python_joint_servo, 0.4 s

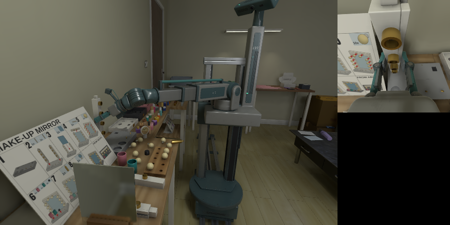R joints 45 92 77 128 -49 -53 60, 519 -670 196, 1 -87 -50, -100 -1 0, 31. Torso joints 573. Base. Camera 1306 -194 492, -94 -15 -29, -16 99 1
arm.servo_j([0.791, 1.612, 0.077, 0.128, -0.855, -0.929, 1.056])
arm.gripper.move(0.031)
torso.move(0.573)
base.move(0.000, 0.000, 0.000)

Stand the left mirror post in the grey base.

arm.servo_j([0.794, 1.596, 0.078, 0.129, -0.864, -0.916, 1.069])
arm.gripper.move(0.000)
